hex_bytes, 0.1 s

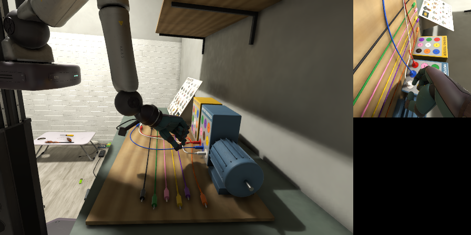R 42 256 572, 70 68 -24, 30 2 95, 9, tips 18 30 106, 18 64 108, 6 43 74, -10 40 66, -22 39 59. Base. Camera 1154, 2 26 97, 100 -6 0

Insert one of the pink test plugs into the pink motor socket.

7FB75A8168F280E8F1E7D800800800800800800800800800800800800800800800800800800
